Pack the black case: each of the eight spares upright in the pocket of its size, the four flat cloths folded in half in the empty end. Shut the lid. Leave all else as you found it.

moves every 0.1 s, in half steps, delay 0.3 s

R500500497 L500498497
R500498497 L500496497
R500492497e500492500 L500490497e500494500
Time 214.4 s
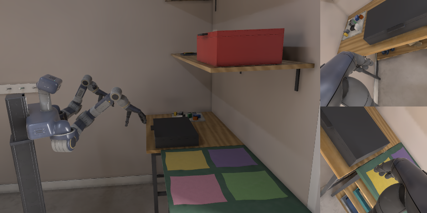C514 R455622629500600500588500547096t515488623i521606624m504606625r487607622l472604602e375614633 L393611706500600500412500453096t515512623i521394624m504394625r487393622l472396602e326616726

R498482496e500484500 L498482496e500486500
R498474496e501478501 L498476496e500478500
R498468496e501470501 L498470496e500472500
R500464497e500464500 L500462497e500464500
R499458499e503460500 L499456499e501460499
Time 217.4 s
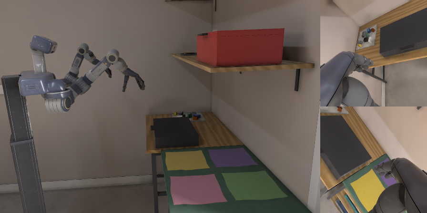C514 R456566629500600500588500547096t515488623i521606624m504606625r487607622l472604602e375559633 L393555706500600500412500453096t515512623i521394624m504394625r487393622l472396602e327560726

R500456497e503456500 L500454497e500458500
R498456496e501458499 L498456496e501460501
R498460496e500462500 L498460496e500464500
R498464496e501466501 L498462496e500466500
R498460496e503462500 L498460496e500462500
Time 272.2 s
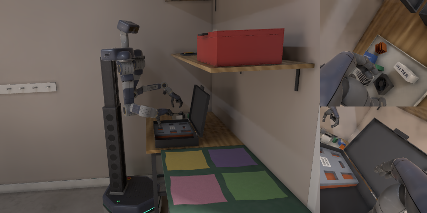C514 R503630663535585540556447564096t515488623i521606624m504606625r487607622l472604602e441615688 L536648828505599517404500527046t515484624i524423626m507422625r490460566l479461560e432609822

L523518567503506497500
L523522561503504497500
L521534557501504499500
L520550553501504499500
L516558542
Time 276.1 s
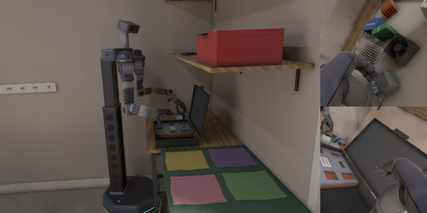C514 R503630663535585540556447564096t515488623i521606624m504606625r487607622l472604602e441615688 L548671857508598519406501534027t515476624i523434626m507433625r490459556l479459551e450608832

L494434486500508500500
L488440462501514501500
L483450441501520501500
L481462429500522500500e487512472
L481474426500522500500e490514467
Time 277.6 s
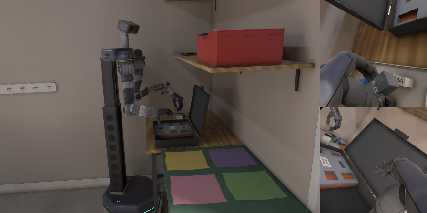C514 R503630663535585540556447564096t515488623i521606624m504606625r487607622l472604602e441615688 L538649818515598515431500572027t515476624i523434626m507433625r490457556l478458551e443614812

L486498426500524500500e496498504
L491498427500524500500e504502496
L495498428499526499500
L503498425499528499500
L515502424500528500500
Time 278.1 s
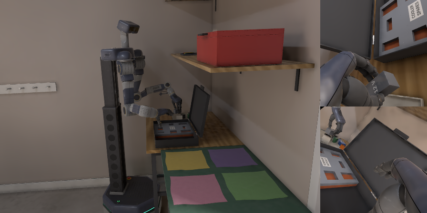C514 R503630663535585540556447564096t515488623i521606624m504606625r487607622l472604602e441615688 L534648796518598511449499586027t515476624i523434626m507433625r490457556l478458551e441614807

L522504422500530500500
L529504424499532499500
L528506436499530499500
L520510454499526499500
L511522470499520499500
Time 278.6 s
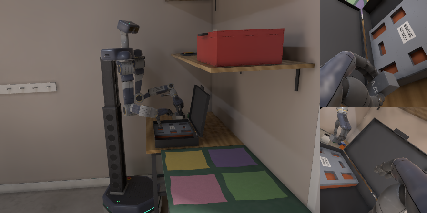C514 R503630663535585540556447564096t515488623i521606624m504606625r487607622l472604602e441615688 L537649775521598506474500596027t515476624i523434626m507433625r490457556l478458551e450615788

L506540481
L501548490
L498542496
L499530499e497500497
hold
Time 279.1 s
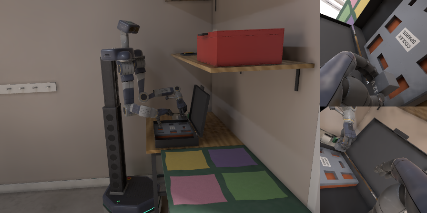C514 R503630663535585540556447564096t515488623i521606624m504606625r487607622l472604602e441615688 L543655763522598501494501600027t515476624i523434626m507433625r490457556l478458551e460612777

L497500500
hold
hold
hold
hold
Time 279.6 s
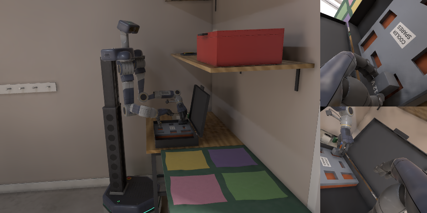C514 R503630663535585540556447564096t515488623i521606624m504606625r487607622l472604602e441616688 L543661762522597501494501600027t515476624i523434626m507433625r490457556l478458551e459613777

L497498503
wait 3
L499500501
L500504503497500500500
L499506504
hold
L499502501
L499504501
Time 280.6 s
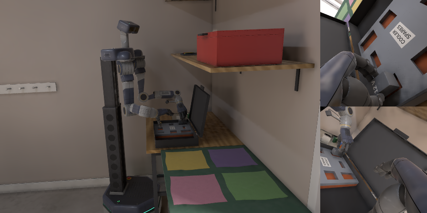C514 R503630663535585540556447564096t515488623i521606624m504606625r487607622l472604602e441616688 L543662762522598499494502600027t515476624i523434626m507433625r490457556l478458551e459613778

L499508501
L499510501
L499510501
L497508500
L499506501
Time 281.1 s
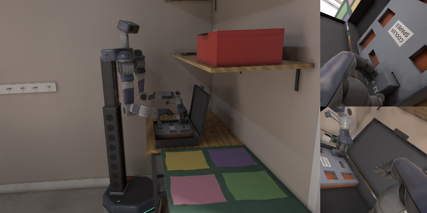C514 R503630663535585540556447564096t515488623i521606624m504606625r487607622l472604602e441616688 L543664763522598499494502600027t515476624i523434626m507433625r490457556l478458551e459613778

L499504501
L499504501
hold
hold
Lt500488498i499507498m499506498
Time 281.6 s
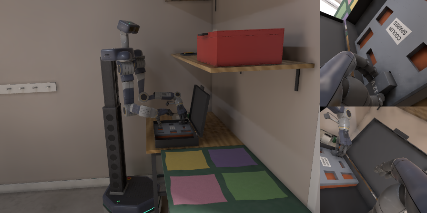C514 R503630663535585540556447564096t515488623i521606624m504606625r487607622l472604602e441616688 L543666763522598499494502600027t515476624i523434626m507433625r490457556l478458551e459613778

Lt500496499i500503499m500502499
Lt500501500i500499500m500499500
Lt501502500i500498500m500498500
Lt500503500i500496500m500497500
Lt500504500i500496500m500496500
Lt500503500i500495500m500495500r500501502l500501501
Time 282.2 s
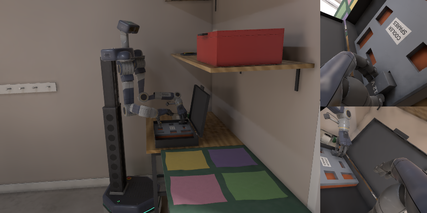C514 R503630663535585540556447564096t515488623i521606624m504606625r487607622l472604602e441616688 L543667763522598499494502600030t515477624i523433626m507432626r490457556l478458551e459613778

Lt500501500r500502506l501502505
Lt500499500r500501505l500501504
Lr500501503l500501503
Lr500502503l501502503
Lr500502504l501502503
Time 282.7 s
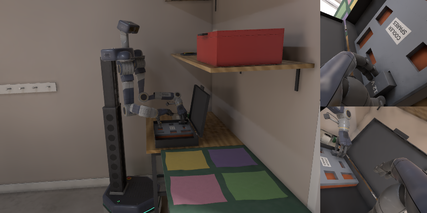C514 R503630663535585540556447564096t515488623i521606624m504606625r487607622l472604602e441616688 L543667763522598499494502600039t515481624i523427626m506427626r490459559l479460554e459613778

Lr500501503
L497498500t500496500i500504500m500504500r500499503l500499503
L497482500i500502499m500502499l500499502
L497462503t500498500i500503500m500503500
L492442509500496503500t500497499i500502499m500502499
L484434518500492506500t501492498i500504499m500504499r500500498l500500498e498498496
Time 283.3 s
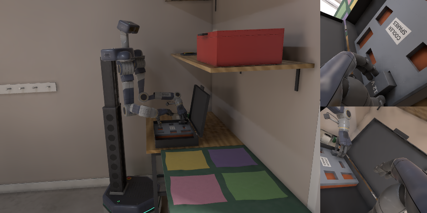C514 R503630663535585540556447564096t515488623i521606624m504606625r487607622l472604602e441616688 L543667763522598499494502600037t515479624i523427626m506427626r490460565l479462558e459613778

L476438535500488508500t500499500i500501500m500501500r499500500l501500500
L471448552502486510500t500498500m500501500
L482466567499482510500t500494499i500503500m500503499r500500498l500499498
L496482572498480509500t500502500i500499500m500499500r500500501l500500501
L508490577498480509500t500504501l500500501
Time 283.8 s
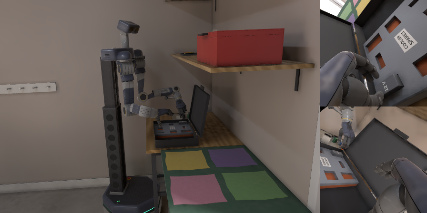C514 R503630662535585540556447564096t515488623i521606624m504606625r487607622l472604602e441615688 L540652766519598501488501599025t516472623i523432624m506432624r490460565l479461559e458613778

L514492583499480507500e556486483
L520494583499480507500m500499501
L521496581499480507500
L524500578499480507500
L529504575499482504500
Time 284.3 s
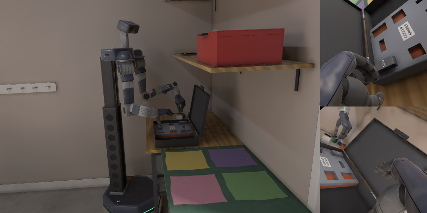C514 R503630663535585540556447564096t515488623i521606624m504606625r487607622l472604602e441615688 L539647787510599502470501596029t515475624i523431625m506431625r490460566l479461560e465612778

L538508572499482504500
L543510572499482504500e571472526
L547514570499484504500e568470532
L549520566499484501500e561470539
L548522560499482501500
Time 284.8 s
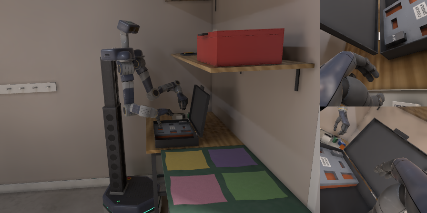C514 R503630663535585540556447564096t515488623i521606624m504606625r487607622l472604602e441615688 L547648807504600501454501589030t515476624i523430625m506430626r490460566l479461560e483607781

L546526553500482503500
L542538546500488503500
L536550541500492500500
L524556527
L512554511
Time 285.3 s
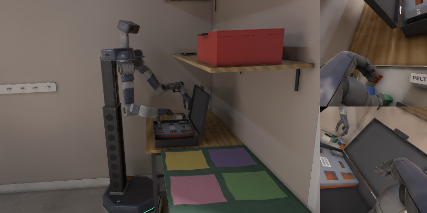C514 R503630663535585540556447564096t515488623i521606624m504606625r487607622l472604602e441615688 L561654824500600500440500580030t515476624i523430625m506430626r490460566l479461560e499598791

L501544501501498499500
L499532499
L497518497
hold
hold
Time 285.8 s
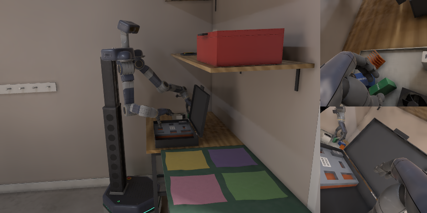C514 R503630663535585540556447564096t515488623i521606624m504606625r487607622l472604602e441615688 L567668831499600499437500577030t515476624i523430625m506430626r490460566l479461560e502595802

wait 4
L499498499
hold
hold
L497498500t500496500i500502501m500504500
Lt500494500i500504501m500506500
Li500504500
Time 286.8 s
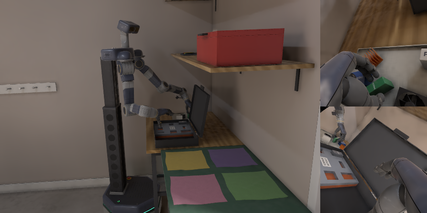C514 R503630663535585540556447564096t515488623i521606624m504606625r487607622l472604602e441615688 L567670830500600500436500577030t515476624i523430625m506430626r490460566l479461560e502596803

Lt500495500i500507500m500506500
Lt500496500i500506500m500506500
Lt500496500i500506500m500506500
Lt500495500i500507500m500506500
Lt500500499i500505499m500500499
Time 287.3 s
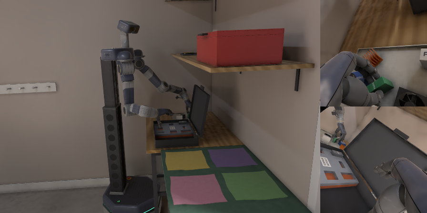C514 R503630663535585540556447564096t515488623i521606624m504606625r487607622l472604602e441615688 L567670830500600500436500577017t515469625i523436626m506438626r490460566l479461560e502596802

Lt500495498i500503499m500503498r500500499l500500499
Lt501489496i499503498m499504497r500500497l500500497
Lt501485496i499504498m499506498l501500497
Lr500500497
Lt501488497i499506498r500500497l501499497
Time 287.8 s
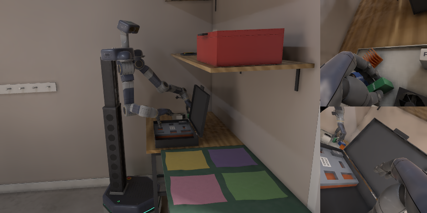C514 R503630663535585540556447564096t515488623i521606624m504606625r487607622l472604602e441615688 L567670830500600500436500577013t515469624i524441626m507441625r490460566l478461559e502596802

Lt501489497
Lr500500497
L499496499r500499497l500500498
L499480499
L497462500m500506497r500499497l500499498
